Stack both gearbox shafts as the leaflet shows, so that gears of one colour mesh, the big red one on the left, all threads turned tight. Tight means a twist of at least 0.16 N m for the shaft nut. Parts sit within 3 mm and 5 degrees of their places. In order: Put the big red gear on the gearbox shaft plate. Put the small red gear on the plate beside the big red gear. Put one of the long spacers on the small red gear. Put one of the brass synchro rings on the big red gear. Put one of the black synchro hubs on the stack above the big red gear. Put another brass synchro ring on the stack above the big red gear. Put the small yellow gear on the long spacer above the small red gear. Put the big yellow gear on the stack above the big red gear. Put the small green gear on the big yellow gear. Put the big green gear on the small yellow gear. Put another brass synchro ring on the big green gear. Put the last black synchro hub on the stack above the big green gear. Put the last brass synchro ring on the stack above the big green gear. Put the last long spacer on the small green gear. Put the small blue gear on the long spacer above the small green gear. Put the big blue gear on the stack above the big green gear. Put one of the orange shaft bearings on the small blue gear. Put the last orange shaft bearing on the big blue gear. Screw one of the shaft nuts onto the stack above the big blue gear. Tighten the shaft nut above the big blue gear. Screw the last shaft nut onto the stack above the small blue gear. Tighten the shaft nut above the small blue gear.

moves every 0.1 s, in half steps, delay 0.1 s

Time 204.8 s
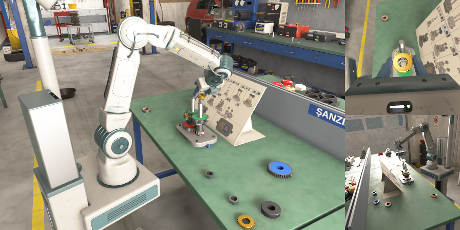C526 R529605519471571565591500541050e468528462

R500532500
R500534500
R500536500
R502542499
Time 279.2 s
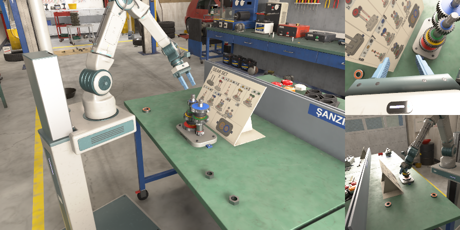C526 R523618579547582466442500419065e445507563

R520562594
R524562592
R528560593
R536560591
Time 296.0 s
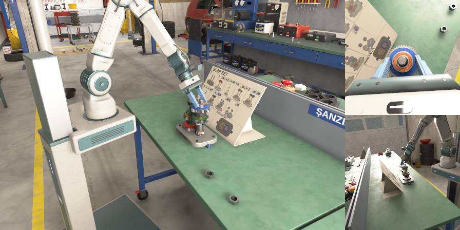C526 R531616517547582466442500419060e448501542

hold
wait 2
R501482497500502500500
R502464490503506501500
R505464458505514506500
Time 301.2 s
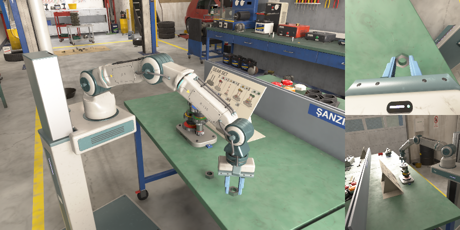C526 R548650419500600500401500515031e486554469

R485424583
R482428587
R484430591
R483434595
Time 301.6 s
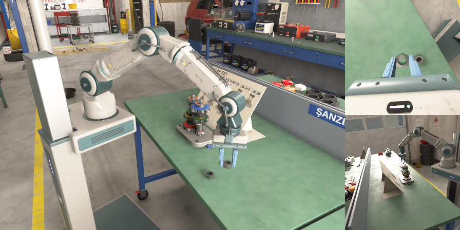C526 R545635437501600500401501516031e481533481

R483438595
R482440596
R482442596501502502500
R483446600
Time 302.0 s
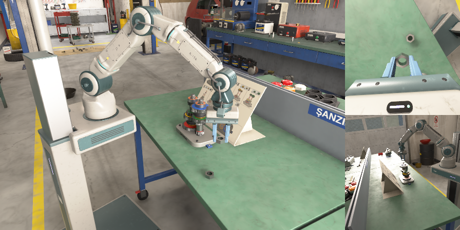C526 R541622456500600500401500516031e475519493

R481450600
R482452602
R480454603
R481458605
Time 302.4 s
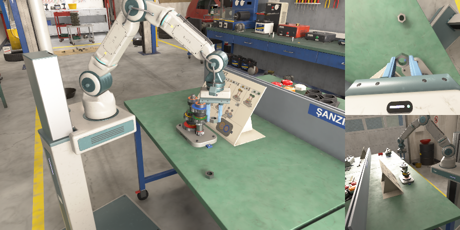C526 R537612478500600500401500517031e466509505

R479462606
R480470607500502500500
R480476607
R480486607
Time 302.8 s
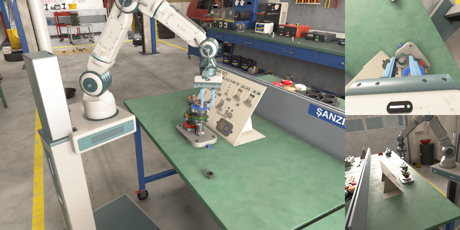C526 R533606500500600500402500518031e458503515

R481494600
R485504579
R491506554
R496506526
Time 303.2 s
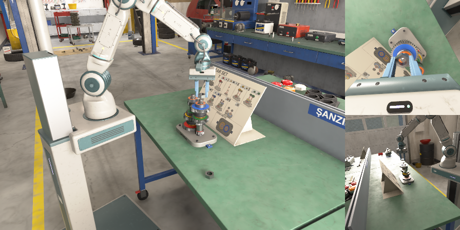C526 R530606516500600499402500518031e455501520

hold
R500500500
hold
R500502500
R499508498
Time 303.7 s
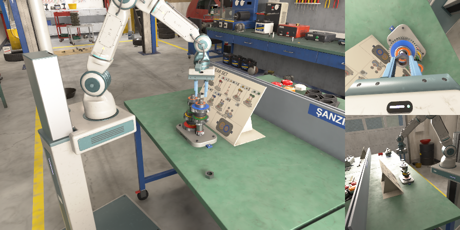C526 R530606518500600500402500518031e455501521

R499518498
R500522500
R500522500
R498518501
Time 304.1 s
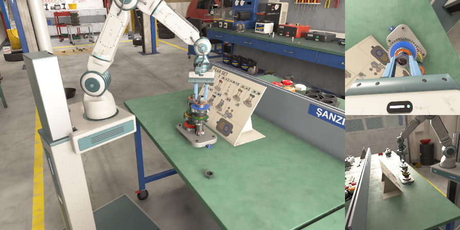C526 R530610518500600500402500518031e457502521

R498516496
R501508497
hold
hold
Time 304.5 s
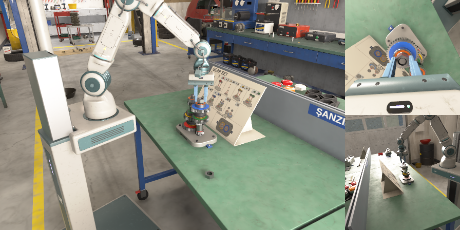C526 R530612518500600500402500518031e458503521

R501500497500544500500
R501500497500586500500
R501500497500606500500
R501500497500606500500
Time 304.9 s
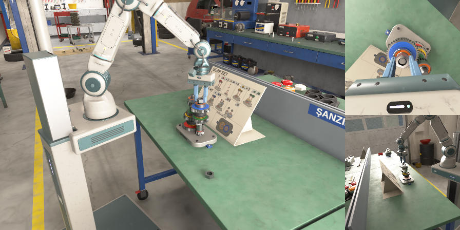C526 R530612518500600500420500560031e458503523

R501500497500608500500
R501500497502608499500
R500500496502608499500
R500500496500608500500
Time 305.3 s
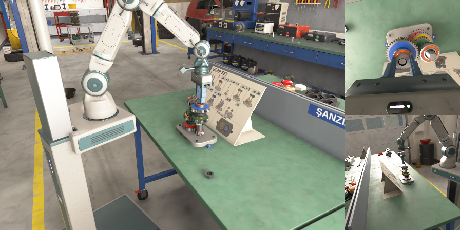C526 R530612518500600500484500599031e459503528

R500500496500608500500
R500500496502608499500
R500500496502608499500
R500500496500608500500
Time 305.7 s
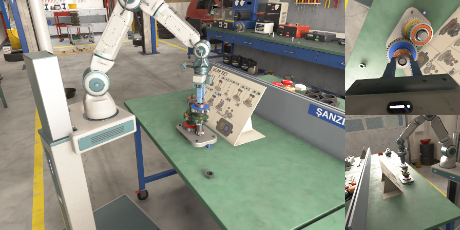C526 R530612518500600500556500583031e459504533

R500500496500608500500
R500500496499608498500
R500500496499608498500
R500500496499608498500
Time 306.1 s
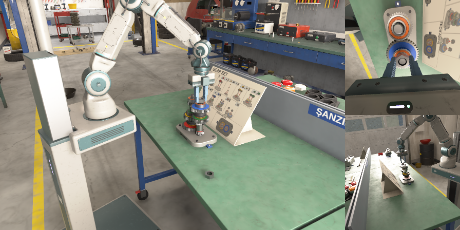C526 R530612518499600500598500521031e460505538

R500500496499608498500
R500500496499608498500e505514540
R500500496499608498500
R500500496499608498500
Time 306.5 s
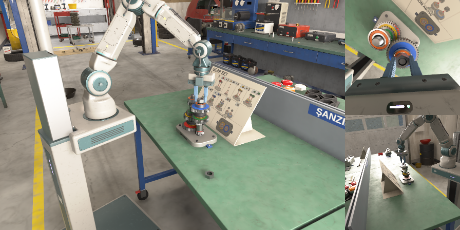C526 R530612518500600500586501448031e460508546

R500500496499608498500
R500500496499602498500
R500500496499566498500
hold
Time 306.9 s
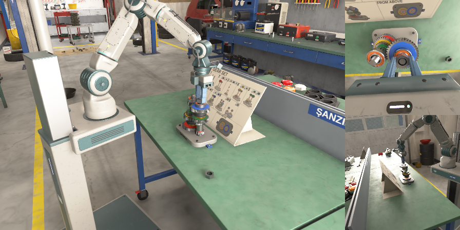C526 R530612518500600501537501407031e461511552

R500500496499506498500
hold
hold
R499500498500500500500
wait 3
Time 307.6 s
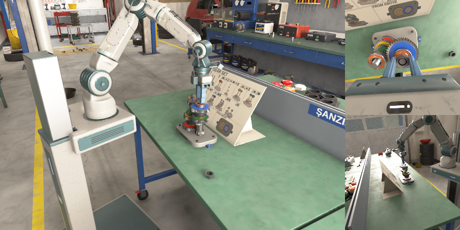C526 R530612518500600501535501406031e461511553

R500500500
hold
hold
hold
R500500500500500500514
R499500498
R500500496
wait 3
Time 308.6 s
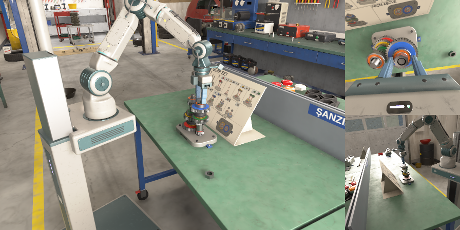C526 R530612517500600501535501406045e462511552

hold
R500500500498472501500
R500500500498428501500
R500498500500398500500
R499498498502390499500
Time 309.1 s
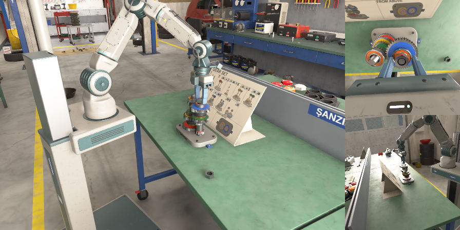C526 R530612518499600500563500422045e461509548

R500498500500388500500
R500500500500386500500
R501500502500386500500
R500500500500388500500
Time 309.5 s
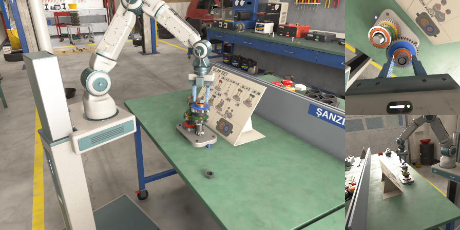C526 R530612517500600500600500491045e460506540

R500500500500388500500
R500500500500388500500
R500500500500388500500
R500498500500388500500
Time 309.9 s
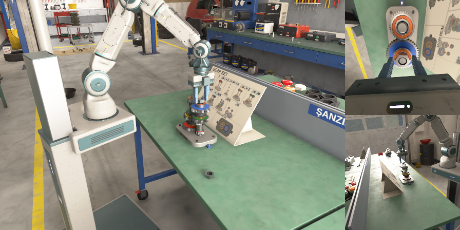C526 R530612517500600500576500566045e459504534

R500498500500388500500
R500500500500388500500
R500500500500386500500
R500500500500386500500
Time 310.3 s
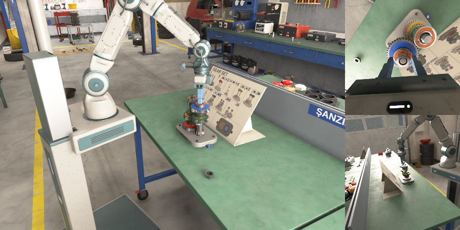C526 R530612517500600500505500600045e459503528

R500500500500388500500
R500500500500388500500
R500500500500388500500
R500500500499388498500
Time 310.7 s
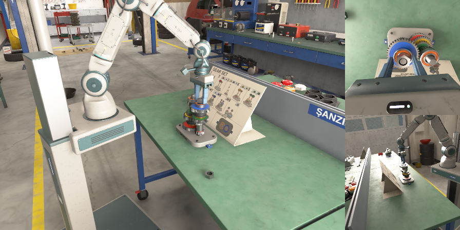C526 R530612517500600500431500573045e458503523

R500500500499388498500
R498500501498386501500
R500500500498386501500
R501500502500388500500
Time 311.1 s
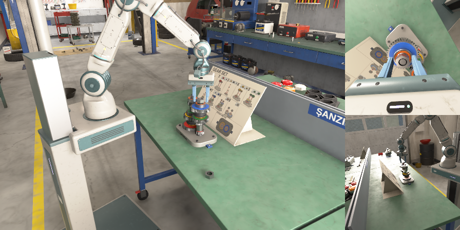C526 R530612517500600500400500501045e458503519

R500500500500388500500
R500500500500388500500
R500500500500416500500
R500500500500458500500
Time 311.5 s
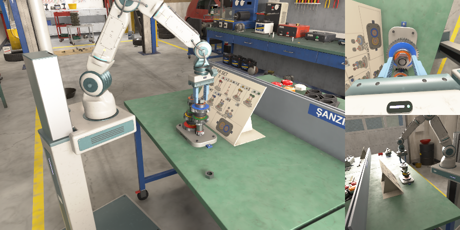C526 R530612517500600500429500430045e458503514

hold
hold
R500500500500502500479
hold
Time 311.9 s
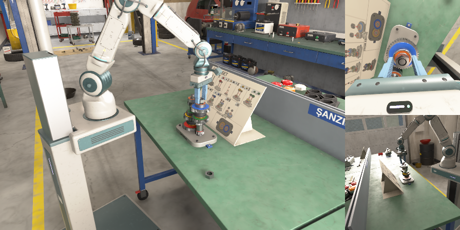C526 R530612517500600500436500423045e458503514

R500498500500508500500
R500498500500544500500
R500498500500586500500
R500500500500608500492
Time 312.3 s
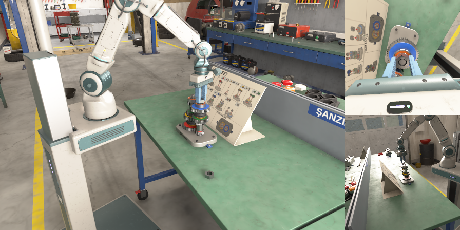C526 R530612517500600500422500438031e458503516

R500500500500612500500
R500500500502614499500
R500500500502614499500
R500500500500612500500
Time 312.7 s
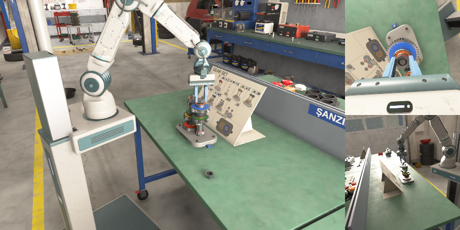C526 R530612517500600500401500513031e458503521

R502500499500612500500
R502500499502614499500
R502500499502614499500
R502500499500612500500
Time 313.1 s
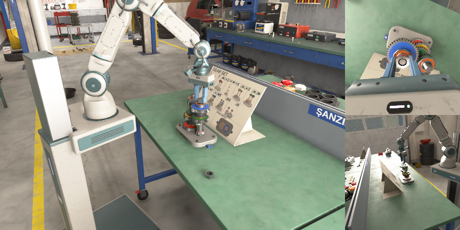C526 R530612518500600500441500580031e458503525

R502500499500612500500
R504500498500614500500
R503500497500614500500
R503500497499612498500
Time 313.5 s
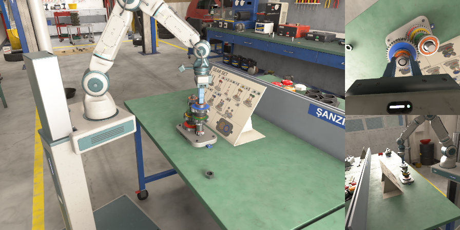C526 R530612518499600500517500599031e459504530

R503500497499612498500
R503500497500614500500
R502500495499614498500
R502500495499614498500
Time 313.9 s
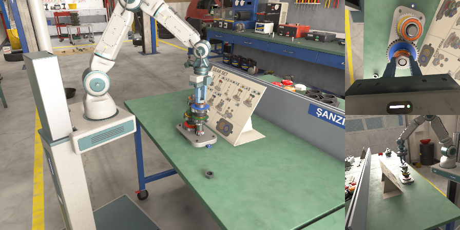C526 R530612518499600500583500556031e459505536

R502500495500612500500
R500500496499612498500e505512540
R500500496499614498500
R499500494500614500500
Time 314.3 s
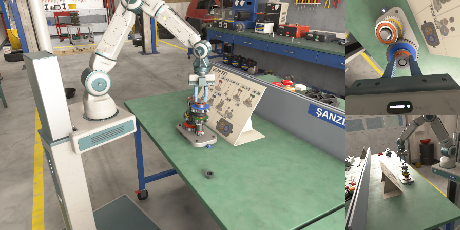C526 R530612518500600500598500480031e460507544

R499500494500614500500
R499500494500612500500
R498500495500606500500
R498500495498568501500
